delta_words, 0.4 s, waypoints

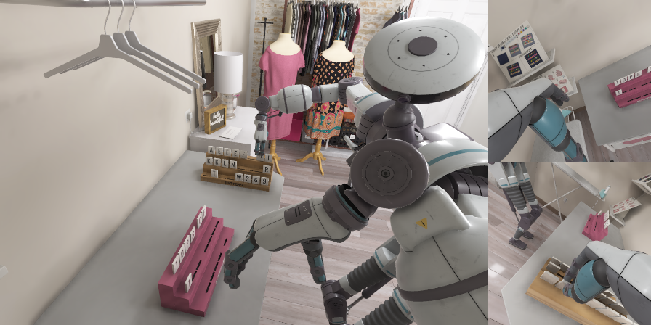R 125 718 1365, 2 99 13, -21 13 -97, 1, tips 22 45 153, 30 67 154, 6 67 155. L 75 399 318, 1 100 1, 100 -1 -2, 119, tips 21 14 152, 30 -130 154, 6 -130 154. Base. Camera 894, 2 50 87, 100 -5 0

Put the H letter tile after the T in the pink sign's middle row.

R left 7 up 28 near 21 ccw 3 close 1t501514496i499492497m500493497 L right 0t500500500 B500500500
